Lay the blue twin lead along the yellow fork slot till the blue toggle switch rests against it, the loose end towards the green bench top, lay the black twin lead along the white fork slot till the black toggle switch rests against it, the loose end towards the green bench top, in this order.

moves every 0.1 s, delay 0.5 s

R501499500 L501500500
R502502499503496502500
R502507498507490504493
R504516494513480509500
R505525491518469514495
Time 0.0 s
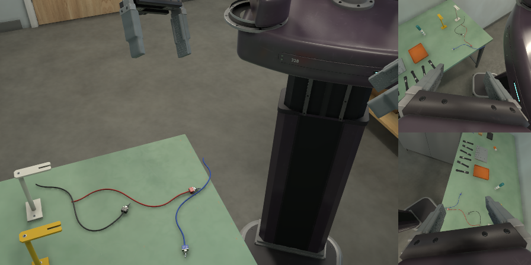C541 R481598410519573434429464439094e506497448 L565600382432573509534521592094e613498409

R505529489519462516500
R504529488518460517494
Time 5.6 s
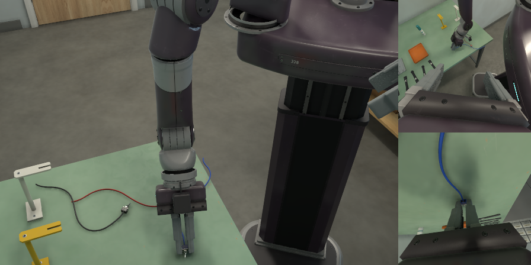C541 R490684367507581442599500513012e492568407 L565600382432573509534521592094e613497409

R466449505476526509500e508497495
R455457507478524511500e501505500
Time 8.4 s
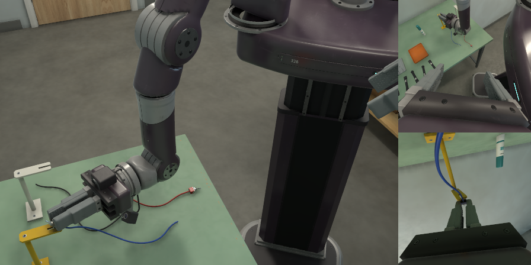C541 R433651360426496433567500426012e484585407 L565600382432573509534521592094e613498409

R504501503
R503501502500500500532
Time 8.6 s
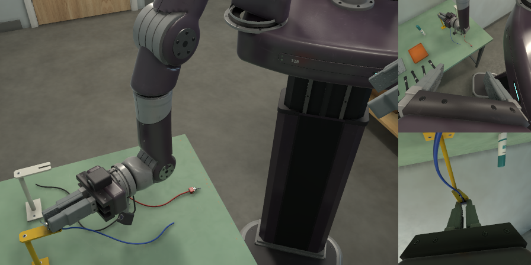C541 R431651360426496433567500426012e483586407 L565600382432573509534521592094e613498409

hold
hold
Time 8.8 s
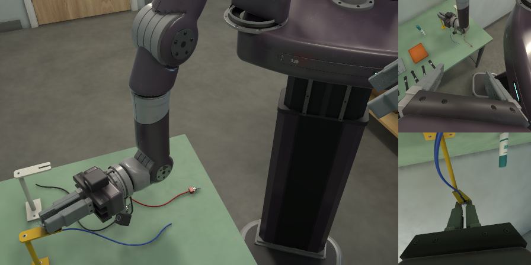C541 R430651359426496433567500426012e483586407 L565600382432573509534521592094e613498409

hold
hold
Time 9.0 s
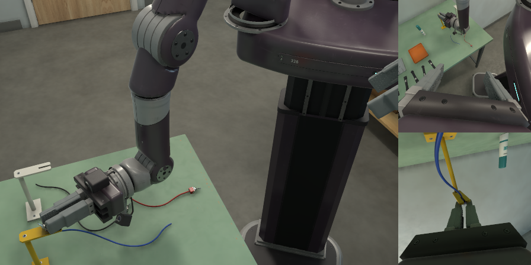C541 R430652360426496433567500426012e483587407 L565600382432573509534521592094e613498409

hold
hold
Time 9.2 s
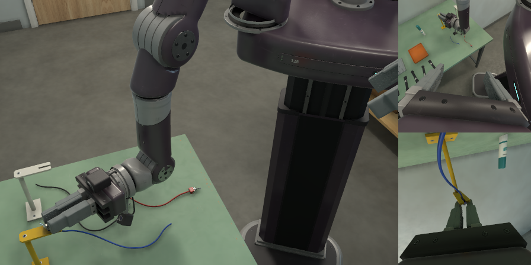C541 R431652360426496433567500426028e483587407 L565600382432573509534521592094e613498409

hold
R501498501
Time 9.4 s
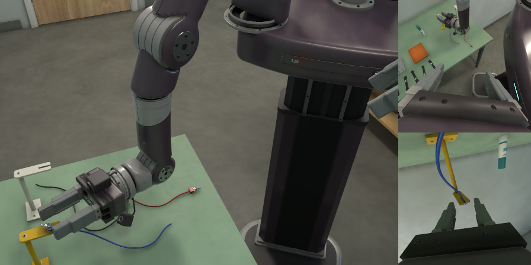C541 R431652360426496433567500426044e483587407 L565600382432573509534521592094e613498409

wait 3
R507500506501499499500
R514501513503498497500
R524505526507494493500
R532510537511490490500
R533516544514487488500
R531521546517486486500
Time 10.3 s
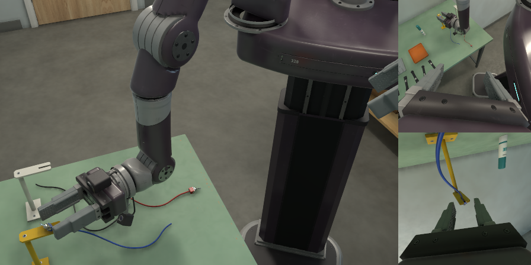C541 R431652360426496433567500426044e483587407 L565600382432573509534521592094e613498409

R529526545520485486500
R527530543521484486500
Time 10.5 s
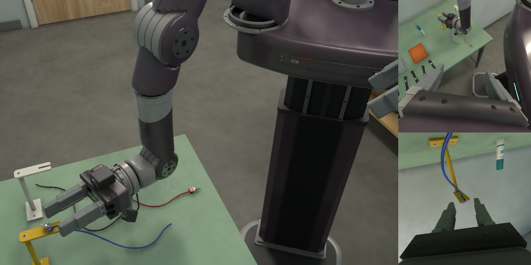C541 R434653362427499432568500427044e484585408 L565600382432573509534521592094e613498409

R521531534519485488500
R515530523516488491500
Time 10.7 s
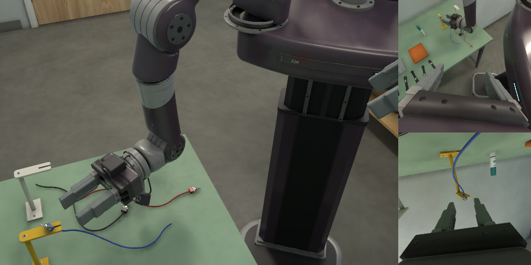C541 R441655370432511428573501432044e482580413 L565600382432573509534521592094e613498409

R508523511512491494500
R503515503508495496500
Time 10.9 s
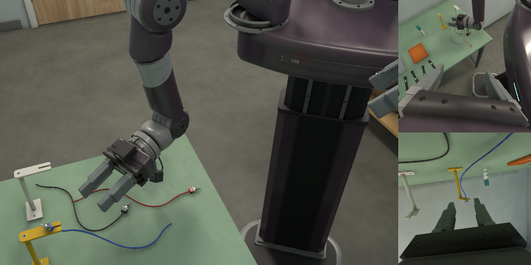C541 R447659380441527424579501439044e477575422 L565600382432573509534521592094e613498409

R501507500504498498500
hold
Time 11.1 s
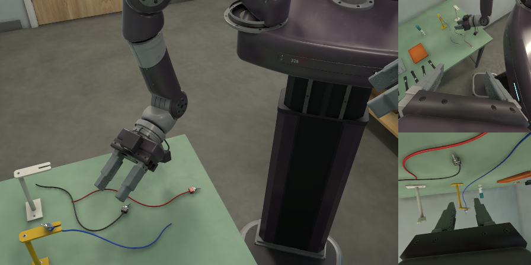C541 R453666389454544423586501449044e473572431 L565600382432573509534521592094e613498409

hold
hold
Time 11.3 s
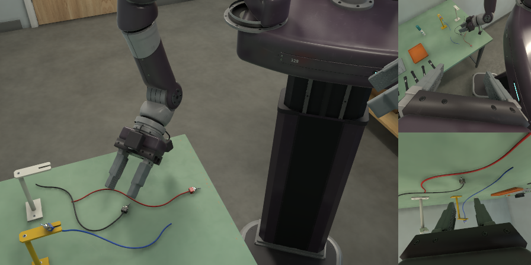C541 R457672394464555425590500457044e470572436 L565600382432573509534521592094e613498409

R500504496499499501491
R499510492498499501483
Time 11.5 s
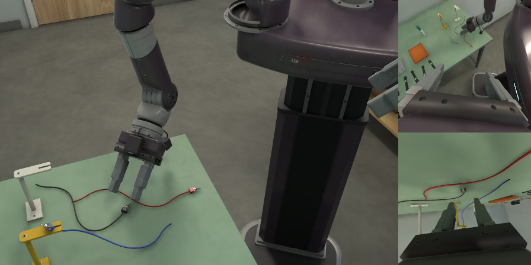C541 R457676395469561427592500461044e469572436 L565600382432573509534521592094e613498409

R499513493
R500512496499500501482
